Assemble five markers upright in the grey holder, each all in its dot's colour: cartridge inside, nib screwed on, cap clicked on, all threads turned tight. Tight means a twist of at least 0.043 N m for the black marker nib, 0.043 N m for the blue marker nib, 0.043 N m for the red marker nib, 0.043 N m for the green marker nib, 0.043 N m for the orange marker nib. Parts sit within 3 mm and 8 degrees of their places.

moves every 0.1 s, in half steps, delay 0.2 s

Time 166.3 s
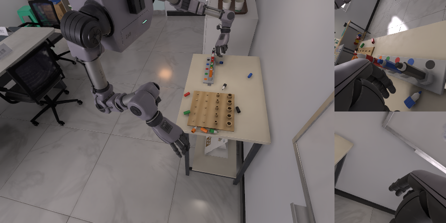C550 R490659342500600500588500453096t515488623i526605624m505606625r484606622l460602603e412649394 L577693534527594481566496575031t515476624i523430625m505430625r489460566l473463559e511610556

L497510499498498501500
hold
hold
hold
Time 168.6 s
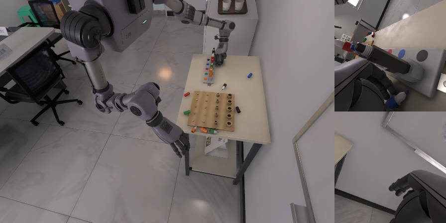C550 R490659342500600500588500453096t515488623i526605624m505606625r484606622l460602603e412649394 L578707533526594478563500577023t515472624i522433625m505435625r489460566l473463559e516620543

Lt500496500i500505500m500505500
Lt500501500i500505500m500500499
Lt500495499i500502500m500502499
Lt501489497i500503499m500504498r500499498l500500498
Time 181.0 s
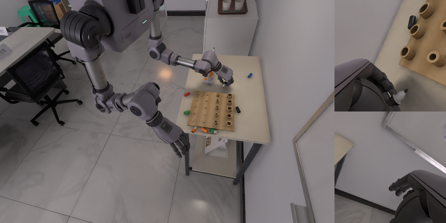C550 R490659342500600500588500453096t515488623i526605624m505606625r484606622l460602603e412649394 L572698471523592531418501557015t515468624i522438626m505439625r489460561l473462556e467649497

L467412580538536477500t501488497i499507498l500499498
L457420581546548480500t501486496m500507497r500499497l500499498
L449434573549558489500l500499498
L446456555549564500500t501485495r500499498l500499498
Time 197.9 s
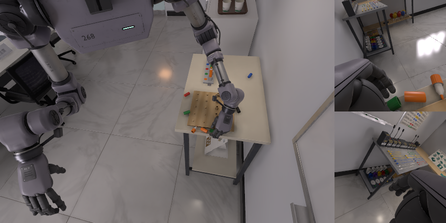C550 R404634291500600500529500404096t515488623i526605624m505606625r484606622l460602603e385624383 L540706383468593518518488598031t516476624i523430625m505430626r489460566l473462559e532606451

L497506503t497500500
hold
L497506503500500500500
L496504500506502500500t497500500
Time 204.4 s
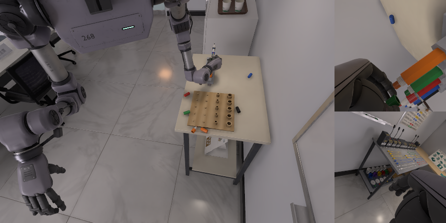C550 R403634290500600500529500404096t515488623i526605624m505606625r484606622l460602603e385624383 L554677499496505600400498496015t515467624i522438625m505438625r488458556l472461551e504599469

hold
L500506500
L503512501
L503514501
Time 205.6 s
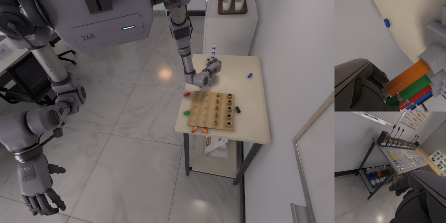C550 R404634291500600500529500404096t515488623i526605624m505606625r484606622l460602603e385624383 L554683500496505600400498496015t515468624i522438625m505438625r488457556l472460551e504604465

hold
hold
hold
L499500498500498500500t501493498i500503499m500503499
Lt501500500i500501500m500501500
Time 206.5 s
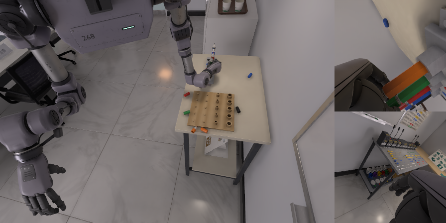C550 R404634291500600500529500404096t515488623i526605624m505606625r484606622l460602603e385624383 L554683500494504600400498494018t515470625i522437625m505437625r488457555l472460551e504605464

L498478501t500505500i500495500m500495500r500500501
L500458500t500507500i501494500m500494500r500502505l500501504
L501440502501500502500r500501505
L497430499503498507500t500503500r500501505l500501504
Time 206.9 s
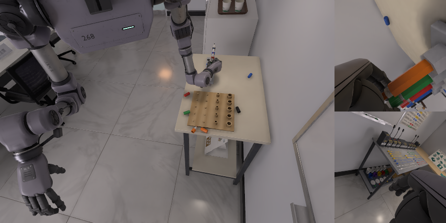C550 R404634290500600500529500404096t515488623i526605624m505606625r484606622l460602603e385624383 L554680499492505600400498492023t515472624i522434625m505434625r488457556l472460551e505603465

L489434489505494524500r500501505l500501504
L478446476509490546500r500501505l500501504
L469470465510488565500r500501504
L465496456511488577500r500501502l500501502
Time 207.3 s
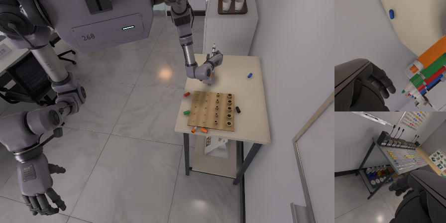C550 R404634291500600500529500404096t515488623i526605624m505606625r484606622l460602603e385624383 L552665497488500599403481488031t515477624i523430625m505430625r489459564l473462557e507590477

L465514449509492584500r500501501
L467522444506496586500
L469524443499502586500
L472526440496506588500
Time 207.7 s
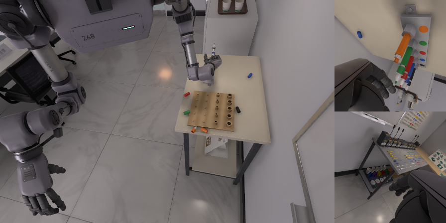C550 R404634291500600500529500404096t515488623i526605624m505606625r484606622l460602603e385624383 L545666487487486598430432481031t515477624i523430625m505430625r489460566l473462559e508591476

L474526439492510585500
L477524436488514584500
L478522433485518583500
L482520432482522580500
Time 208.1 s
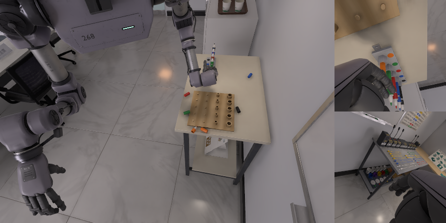C550 R404634290500600500529500404096t515488623i526605624m505606625r484606622l460602603e385624383 L540671474504488599482402488031t515477624i523430625m505430625r489460566l473463559e508596472

L483518429479526577500
L483518429476528576500
L482516427473532573500
L483516423468534573500
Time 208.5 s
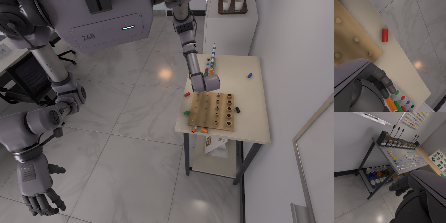C550 R404634291500600500529500404096t515488623i526605624m505606625r484606622l460602603e385624383 L537676461521506597531405499031t515477624i523430625m505430625r489460566l473463559e508600468

L482516421465536570500
L483516419463540566500
L482514415462542562500
L479514414459542561500
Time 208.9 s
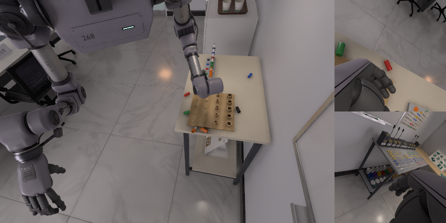C550 R404634291500600500529500404096t515488623i526605624m505606625r484606622l460602603e385624383 L533681442534547581579438503031t515477624i523430625m505430625r489460566l473463559e509604463

L478516410458544557500
L475516409455546554500
L471518404452548553500
L471518404451548549500
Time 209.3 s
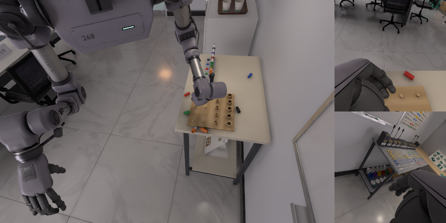C550 R404634291500600500529500404096t515488623i526605624m505606625r484606622l460602603e385624383 L528685422528581551596475487031t515477624i523430625m505430625r489460566l473463559e510609457

L470518402447548546500
L468520403447548545500
L469524409449544539500
L471526421455538533500
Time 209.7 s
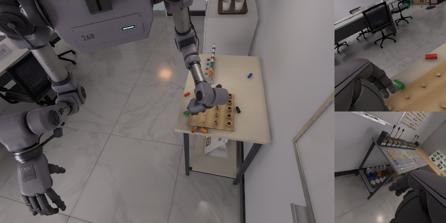C550 R404634291500600500529500404096t515488623i526605624m505606625r484606622l460602603e385624383 L520690400507599510591498458031t515477624i523430625m505430625r489460566l473463559e509614450

L480530448468526521500
L491532476482514509500
L495522493
hold
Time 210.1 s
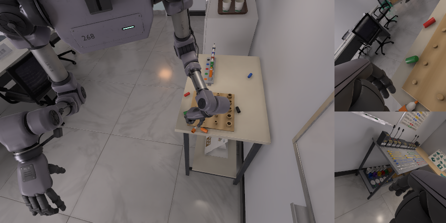C550 R404634290500600500529500404096t515488623i526605624m505606625r484606622l460602603e385624383 L515696387490599486581500441031t515477624i523430625m505430625r489460566l473463559e508617443

L500500500500500500500
hold
L501502502m500499500
L500512500m500500501
L499526498501498502500
L499534496
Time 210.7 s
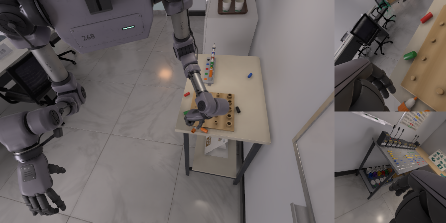C550 R404634291500600500529500404096t515488623i526605624m505606625r484606622l460602603e385624383 L515697387490598486581500441032t515477624i523430625m505430625r489460566l473463559e507618442

L499536496
L497532499
L499528498
L500516500
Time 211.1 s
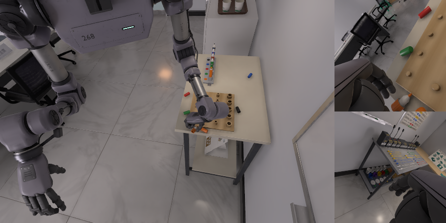C550 R404634291500600500529500404096t515488623i526605624m505606625r484606622l460602603e385624383 L515705387489598486581501442032t515477624i523430625m505430626r489460566l473463559e506619437

hold
hold
Lt500498500i500501500m500503499
L499502498t500495500i500504500m500506499
hold
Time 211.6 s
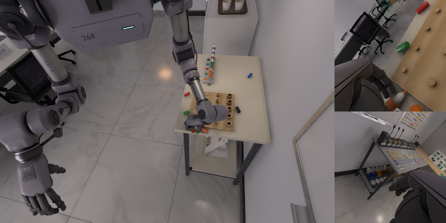C550 R404634291500600500529500404096t515488623i526605624m505606625r484606622l460602603e385624383 L515707387489598486581501441031t515477624i523430625m505430626r489460566l473463559e506620436

Lt500495500m500505500
Lt500496500i500504500m500504500
Lt500496500i500504500m500504500
Lt500496500i500505500m500505500
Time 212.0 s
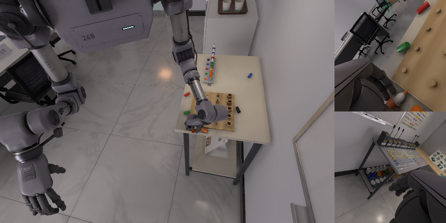C550 R404634291500600500529500404096t515488623i526605624m505606625r484606622l460602603e385624383 L515707387489598487581501441022t515471624i522432625m505437625r489460566l473463559e506620436

Lt500501500i500505500m500499500
L501502497i499505500m500499500
Li499506500
Li499506500
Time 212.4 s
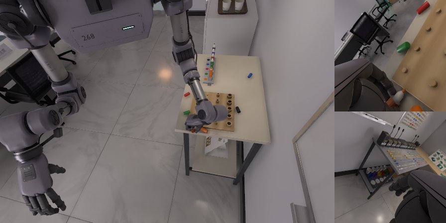C550 R404634291500600500529500404096t515488623i526605624m505606625r484606622l460602603e385624383 L515707387489598487581501441019t515470625i522436626m505438626r489460566l473463559e506620436

Li499507500
hold
Lt501493499i500505498m500503499
Lt501487497i499507497m500506498r500500497l500500498
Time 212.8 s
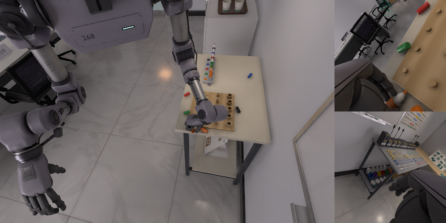C550 R404634291500600500529500404096t515488623i526605624m505606625r484606622l460602603e385624383 L514707387489598487581501441019t515472625i522438627m505437626r489460566l473463559e506620436

Lt502483495i499509496m500507497
Lr500500497l500500497
Li499510497m500506498r500500497
Lm500506498r500500497l500500498
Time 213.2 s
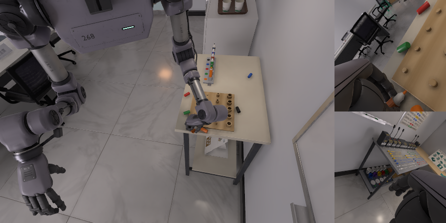C550 R404634291500600500529500404096t515488623i526605624m505606625r484606622l460602603e385624383 L515707387489598487581501441015t515469624i522439626m505440625r489460563l473463558e506620436

Ll500500498
Lr500499497l500500498
hold
L501500497r500499497l500499498
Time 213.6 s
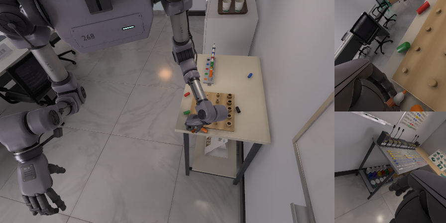C550 R404634291500600500529500404096t515488623i526605624m505606625r484606622l460602603e385624383 L515707386489598487581501441015t515469624i522439626m505440625r489460560l473463555e506620436

L499484498
L501466504499500498500t501488497m500505498r500499498l500499498
L506458526507502491500t501490497i499508497m500504498l500499498
L511460549515506483500r500499499
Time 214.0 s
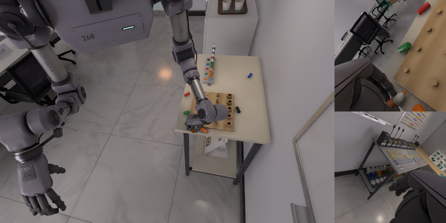C550 R404634290500600500529500404096t515488623i526605624m505606625r484606622l460602603e385624383 L515705386489598486581501442015t515469624i522440626m505440625r488459557l473462553e506620437

L515464578525508475500t502488496r500499499l500499499
L521466599531508469500t502485496i499508497m500504498l500499499
L525466613535510463500t502484495m500505498
L524468617536510460500t502484496i499509497
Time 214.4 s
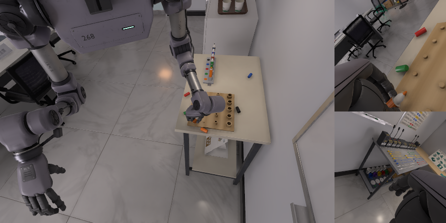C550 R404634290500600500529500404096t515488623i526605624m505606625r484606622l460602603e385624383 L519696402506600502578496437015t514470624i522440625m505440625r488457556l472460551e501615447

L523468620538510459500
L524468617539510461500
L526468616539512461500
L525470619538512459500
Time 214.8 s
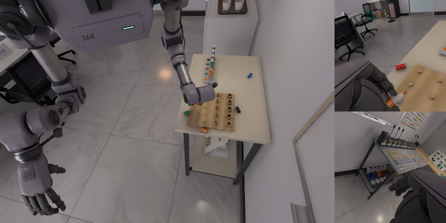C550 R403634291500600500529500404096t515488623i526605624m505606625r484606622l460602603e385624383 L525688427534591525572493430015t514469624i522440626m505440625r488457555l472460551e491609457

L525472619538512459500
L525472619538510459500
L526470623538510459500
L526472621539510461500
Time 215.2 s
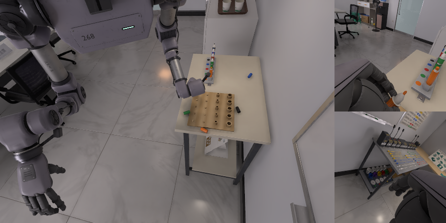C550 R404634291500600500529500404096t515488623i526605624m505606625r484606622l460602603e385624383 L532681453560568543563493423014t514469624i522440626m505440625r488457555l472460551e486602465

L526474616537512462500
L527474614535512463500
L523482596529508469500
L515494571521506477500
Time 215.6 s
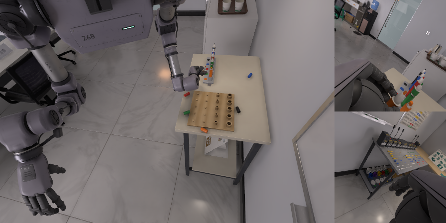C550 R404634290500600500529500404096t515488623i526605624m505606625r484606622l460602603e385624383 L537675475576540551556497418014t514469624i522440626m505440625r488457555l472460551e486598469

L509512539512504487500
L503524518505500496500
L501520504
L500510500500500500500t503489497i499507498m500503499
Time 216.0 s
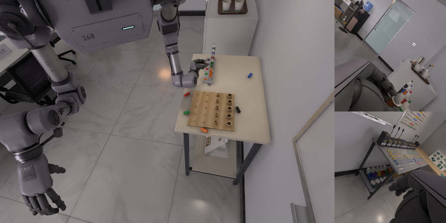C550 R403634291500600500529500404096t515488623i526605624m505606625r484606622l460602603e385624383 L541675488583521552553500415014t514469624i522440626m505440625r488457555l472460551e489600468

hold
hold
L512500497t501489497
L525502497499500503500
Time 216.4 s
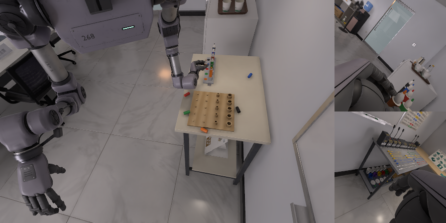C550 R404634291500600500529500404096t515488623i526605624m505606625r484606622l460602603e385624383 L541676488583521552553500415015t515470625i522439626m505440625r488457555l472460551e490600468

L530502495497500503500
L528502495497500503500
L526502496497498503500
L526504496497498503500
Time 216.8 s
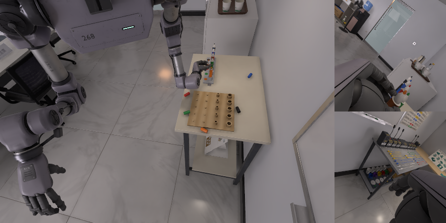C550 R404634291500600500529500404096t515488623i526605624m505606625r484606622l460602603e385624383 L546677487583523551553500415015t515470624i522440626m505440625r488457555l472460551e493601468

L518506497
L506510500
L498512501
L498514501
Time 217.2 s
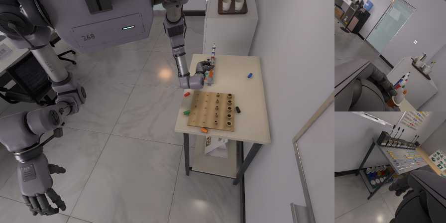C550 R404634291500600500529500404096t515488623i526605624m505606625r484606622l460602603e385624383 L550678487582525552554500416015t515470624i522440626m505440625r488457555l472460551e496601468

L500512500
L500512500
L500510500
L500510500
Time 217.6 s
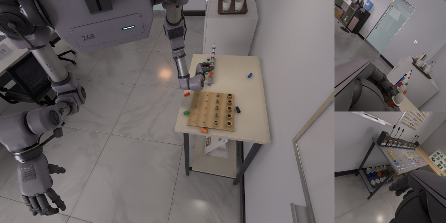C550 R404634291500600500529500404096t515488623i526605624m505606625r484606622l460602603e385624383 L550681487582525552554500416015t515470624i522440626m505440625r488457555l472460551e496603465

hold
hold
hold
Lt501494498i500504499m500502499
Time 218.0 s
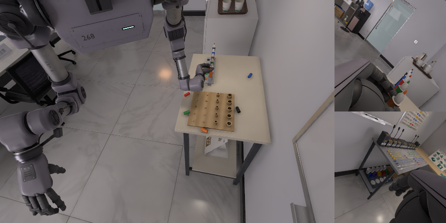C550 R404634291500600500529500404096t515488623i526605624m505606625r484606622l460602603e385624383 L550682487582525552554500416015t515470624i522440626m505440625r488457555l472460551e497604464

L500500500500498500500t500499500i500501500m500501500
Lt500501500i500499500m500499500
L501500497500496500500
Lt500501500i500499500m500498500
L500496500500496500500i500499500
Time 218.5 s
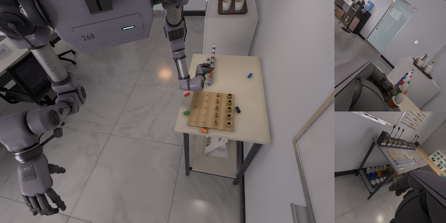C550 R404634291500600500529500404096t515488623i526605624m505606625r484606622l460602603e385624383 L550682487581525553554500416018t515471625i522439626m505439625r488457555l472460551e497604464

L500478500t500505500i501494500m500495500r500500501
L500458500t500506499i501491499m500493500r500502505l500501504
L501450502t500504499i501493499r500503506
L501454502t500501500m500496500r500503507l500501504
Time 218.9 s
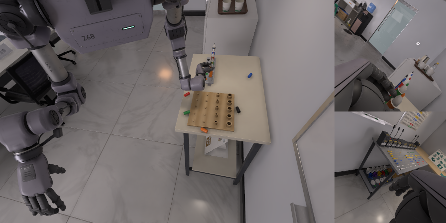C550 R404634290500600500529500404096t515488623i526605624m505606625r484606622l460602603e385624383 L550678487580525555556500417026t515475625i522433626m505434625r488458557l472460551e497601467

L502472499r500501506l500501505
L500490500
Ll500501504
hold
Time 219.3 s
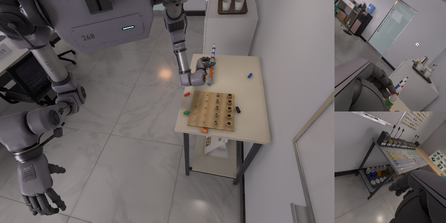C550 R404634291500600500529500404096t515488623i526605624m505606625r484606622l460602603e385624383 L550671487580525554556500417031t515476625i523430625m505430625r489460565l473462557e498597472

Lr500500501
hold
hold
R500494500e500494500 L500492500e500492500
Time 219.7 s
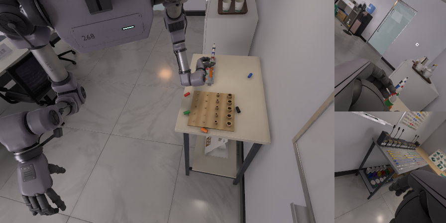C550 R404634291500600500529500404096t515488623i526605624m505606625r484606622l460602603e385624383 L550671487580525555556500417031t515476625i523430625m505430625r489460566l473462559e498597472

R500478500e500478500 L500478500e500478500
R500462500e500464500 L500462500e500462500
R500454500e499458498 L500454500e501454502
R500452500e501456497 L500452500e501452504
R500462500e501458502 L500462500e501460497
